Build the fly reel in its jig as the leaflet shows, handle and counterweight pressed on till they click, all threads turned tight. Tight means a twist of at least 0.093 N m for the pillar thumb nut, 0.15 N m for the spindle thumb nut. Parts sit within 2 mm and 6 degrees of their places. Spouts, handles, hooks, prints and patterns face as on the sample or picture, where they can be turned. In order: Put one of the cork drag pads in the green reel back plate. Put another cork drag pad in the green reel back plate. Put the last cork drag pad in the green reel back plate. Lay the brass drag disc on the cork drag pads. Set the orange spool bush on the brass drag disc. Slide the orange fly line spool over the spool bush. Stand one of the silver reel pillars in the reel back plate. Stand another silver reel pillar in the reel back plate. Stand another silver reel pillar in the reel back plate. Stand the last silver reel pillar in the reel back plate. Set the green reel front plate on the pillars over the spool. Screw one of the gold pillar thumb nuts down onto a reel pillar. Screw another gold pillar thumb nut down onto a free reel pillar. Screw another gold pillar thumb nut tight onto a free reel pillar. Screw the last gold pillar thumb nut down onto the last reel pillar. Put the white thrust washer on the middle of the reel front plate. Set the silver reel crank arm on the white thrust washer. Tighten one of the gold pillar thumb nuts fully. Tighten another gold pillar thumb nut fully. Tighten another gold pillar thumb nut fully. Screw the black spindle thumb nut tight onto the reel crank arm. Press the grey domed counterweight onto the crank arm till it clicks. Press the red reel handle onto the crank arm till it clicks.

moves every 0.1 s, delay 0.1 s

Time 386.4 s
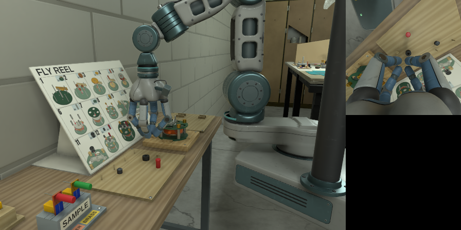C515 R485558434500600500401500514017t500481656i518500656m500517656r483500656e552463430

R522494531500482499500t500513494i482500490m500482490r518500490
R522497530500482499500t500495503i507500504m500508504r493500504
R521499530500482499500r490500505
R521500530500482500500
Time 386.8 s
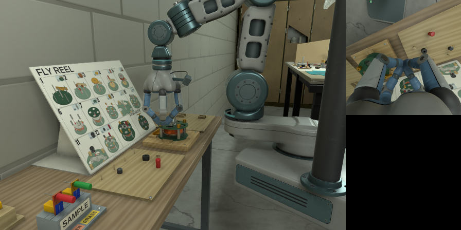C515 R494555447500600500401500488009t500485655i513500654m500513654r487500654e562464436

R521500530500483500500
R520500528500484500500
R516500521501487500500
R510500514501491500500
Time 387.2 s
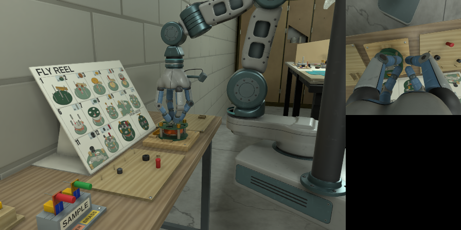C515 R503556459500600499407499464021t500480658i520500657m500520657r480500657e569465440

R505500507
hold
hold
hold
